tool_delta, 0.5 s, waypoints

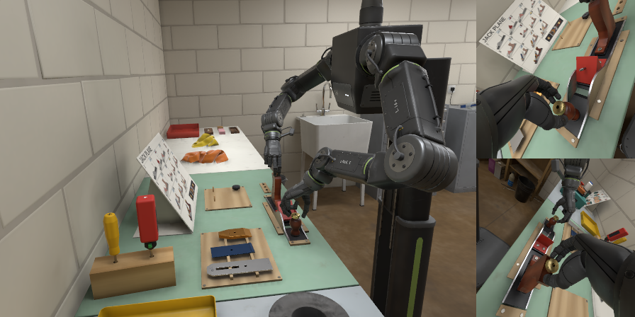R 133 369 1135, 0 100 2, -7 2 -100, 32, tips 12 17 104, 20 62 106, 6 62 105, -8 34 54, -18 33 49. L 165 429 889, 1 100 0, 92 -1 -40, 32, tips 13 -17 105, 20 -61 106, 5 -61 105, -8 -34 55, -17 -33 50. Base. Camera 1357, -1 27 96, 100 3 0

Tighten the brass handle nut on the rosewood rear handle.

R499501498498499412499t500500500i500500500m500500500r500500502l500500500 L500499499502499415499t500500500i500500500m500501500r500500500l500500500 B500500500
